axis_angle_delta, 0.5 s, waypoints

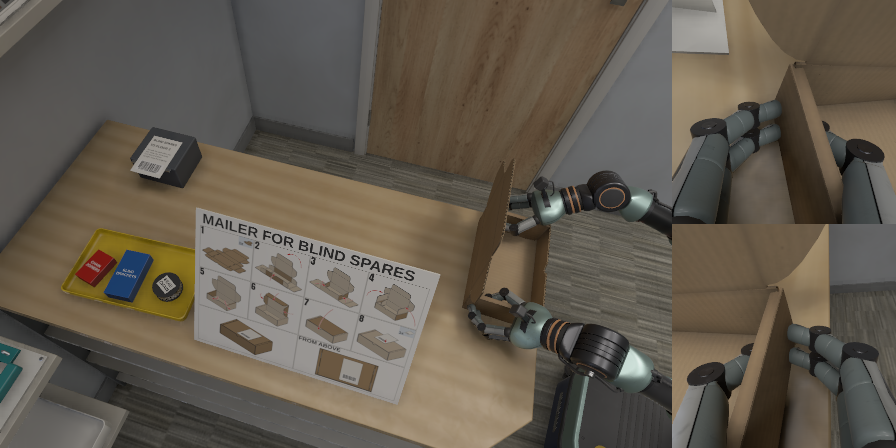R 713 -83 32, 79 38 -49, 34 -93 -17, 5, tips 0 -12 144, 12 10 145, -12 10 144. L 685 140 30, 79 -24 -57, -13 -97 22, 6, tips 0 13 144, 12 -9 145, -12 -9 144. Base. Camera 806 591 905, 22 -49 -84, -90 -43 1

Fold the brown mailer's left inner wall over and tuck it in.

right position: -0.1 0.0 -0.9; rotation: 0.13 -0.79 0.59 1.8; gripper: 0.0; thumb: 0.0 1.8 -0.9; index: 0.0 -1.2 -0.5; middle: 0.0 -1.3 -0.5
left position: 0.1 0.0 -1.9; rotation: 0.20 -0.97 -0.13 9.5; gripper: 0.0; thumb: 0.0 -1.5 -0.7; index: 0.0 1.2 -0.5; middle: 0.0 1.0 -0.3
base: 0.0 0.0 0.0
